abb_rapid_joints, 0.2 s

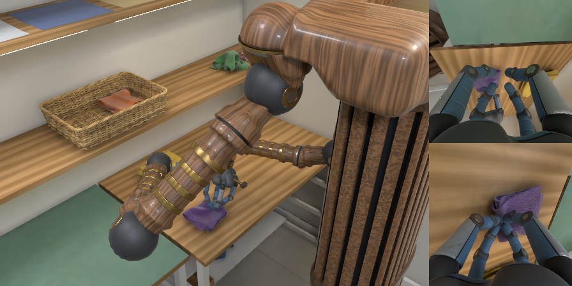R joints -25 1 8 87 21 -81 -30, 519 1 27, 0 38 -93, 71 65 26, 7, tips 0 -12 179, 17 1 177, 2 15 180, -14 1 179. L joints 78 56 -123 114 42 -58 -82, 542 224 158, 26 -25 -93, 68 73 -1, 34, tips 0 27 179, 26 0 179, 0 -27 179, -27 0 179. Torso joints 580. Base. Camera -402 918 1196, 59 -59 -55, -72 -69 -3
T_ROB_R: MoveAbsJ [-24.9,0.7,7.8,86.7,21.2,-81.1,-29.9], vmax, fine, tool0;
T_ROB_R: g_MoveTo 7.2;
T_ROB_R: Set_thumb [0.0,-12.3,178.6];
T_ROB_R: Set_index [17.5,0.7,177.4];
T_ROB_R: Set_middle [1.8,14.5,179.6];
T_ROB_R: Set_ring [-14.5,0.7,179.5];
T_ROB_L: MoveAbsJ [78.1,55.7,-122.7,113.8,42.1,-58.4,-81.6], vmax, fine, tool0;
T_ROB_L: g_MoveTo 34.3;
T_ROB_L: Set_thumb [0.0,27.0,179.0];
T_ROB_L: Set_index [26.3,0.4,179.3];
T_ROB_L: Set_middle [0.1,-26.9,179.2];
T_ROB_L: Set_ring [-26.9,-0.1,178.7];
Set_torso [579.8];
Set_base [0.0,0.0,0.0];

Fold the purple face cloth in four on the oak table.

T_ROB_R: MoveAbsJ [-25.0,0.8,7.7,86.2,21.2,-80.8,-30.0], vmax, fine, tool0;
T_ROB_R: g_MoveTo 0.5;
T_ROB_R: Set_thumb [0.0,18.4,155.9];
T_ROB_R: Set_index [-22.1,0.4,145.6];
T_ROB_R: Set_middle [-0.2,-30.2,142.3];
T_ROB_R: Set_ring [31.5,0.1,141.6];
T_ROB_L: MoveAbsJ [78.1,55.8,-122.7,113.8,42.2,-58.4,-81.6], vmax, fine, tool0;
T_ROB_L: g_MoveTo 34.0;
T_ROB_L: Set_index [26.5,0.4,179.3];
T_ROB_L: Set_middle [0.1,-27.0,179.2];
T_ROB_L: Set_ring [-27.0,-0.1,178.7];
